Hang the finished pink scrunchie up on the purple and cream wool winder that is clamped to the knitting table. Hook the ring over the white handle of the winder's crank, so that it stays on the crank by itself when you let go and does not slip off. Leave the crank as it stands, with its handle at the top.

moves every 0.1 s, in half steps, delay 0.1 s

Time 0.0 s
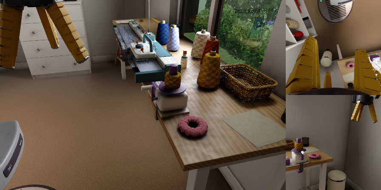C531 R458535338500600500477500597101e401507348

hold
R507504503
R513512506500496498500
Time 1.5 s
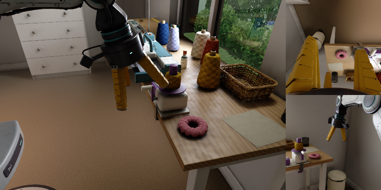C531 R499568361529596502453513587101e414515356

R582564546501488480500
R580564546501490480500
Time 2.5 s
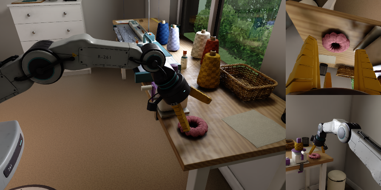C531 R540601384555583510445528579101e440547367

R518512509501498494500
R507504503
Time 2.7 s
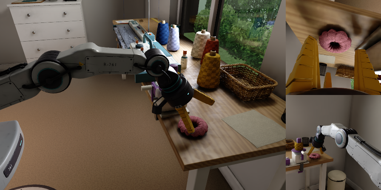C531 R543604386557582510444529578101e443554368

hold
hold
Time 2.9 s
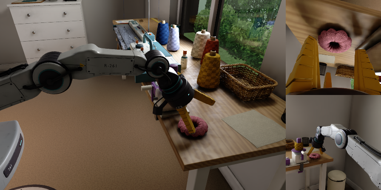C531 R544604386558581510445529578101e443555368

hold
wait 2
R500496498
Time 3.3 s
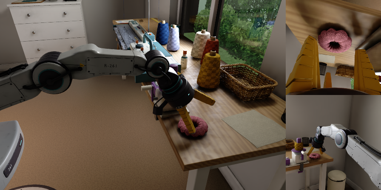C531 R544604386558581510445529578101e443555368

hold
hold
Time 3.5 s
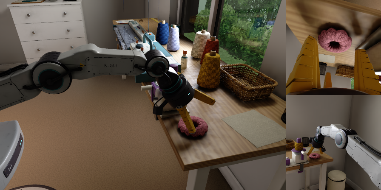C531 R544604386558581510445529578101e443555368

R500500498
R499504496
R499510494
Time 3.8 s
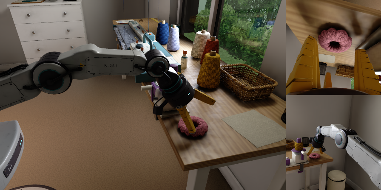C531 R544604386558581510445529578101e443555368

R499520494
R499526496500500502500
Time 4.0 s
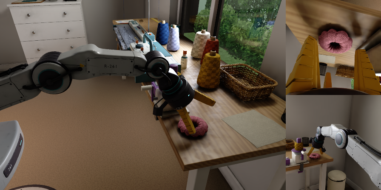C531 R544605386558581510445529578101e443555368

R500528498
R500524498500500500500
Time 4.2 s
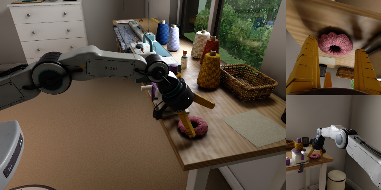C531 R544608386557581510445529578101e444556368

R500520498
R500512498
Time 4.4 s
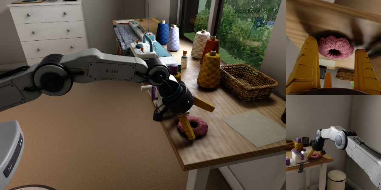C531 R544611385557582510445529578101e444556368

hold
hold
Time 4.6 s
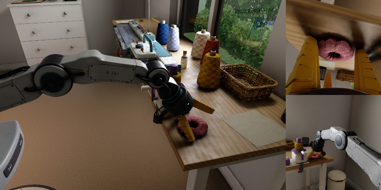C531 R544612385557581510445529578101e444557368

hold
R500504498500500500479
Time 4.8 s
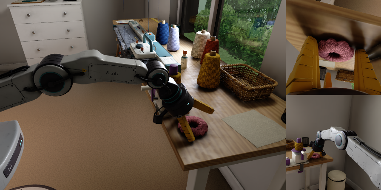C531 R544612385557581510445529578101e444556368

hold
hold
